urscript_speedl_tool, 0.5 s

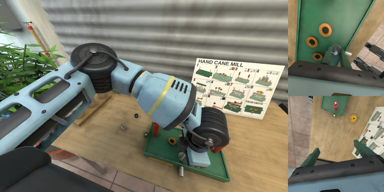R 440 165 158, 0 100 -1, -23 1 97, 110. L 158 416 128, 0 100 1, -12 1 -99, 25. Base. Head 17 41. Camera 473, 0 66 75, 100 0 0

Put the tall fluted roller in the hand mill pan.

speedl(in_tool([0.000, 0.000, 0.000, 0.00, 0.00, 0.00]), a=5) # right
rq_move(0) # right
speedl(in_tool([-0.051, -0.032, -0.112, 0.00, 0.00, 0.03]), a=5) # left
rq_move(185) # left
set_base([0.000, 0.000, 0.000])
set_head([0.00, 0.00])
